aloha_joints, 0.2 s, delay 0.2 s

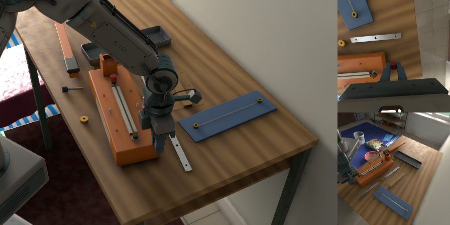R joints 60 23 9 115 -6 42 -8, 331 -365 97, 0 0 -100, -64 -77 0, 17. Torso joints 451. Base. Camera -327 -757 909, 64 36 -68, 52 -86 4
[1.043, 0.401, 0.151, 2.008, -0.097, 0.729, -0.135, 0.15, 0.451, 0.000, 0.000, 0.000]

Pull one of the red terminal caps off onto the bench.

[1.030, 0.542, 0.114, 2.017, -0.122, 0.574, -0.133, 0.00, 0.451, 0.000, 0.000, 0.000]
